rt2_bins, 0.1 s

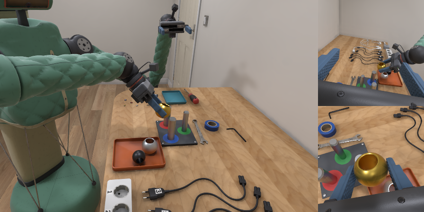R 725 41 139, 70 19 -69, 44 -88 20, 55. L 615 341 363, 62 -78 -7, -78 -62 -7, 110. Camera 1006 -511 481, -42 78 -46, 87 49 5

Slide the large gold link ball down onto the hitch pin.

0 133 134 129 142 118 115 150 128 128 128 128 128 128 0
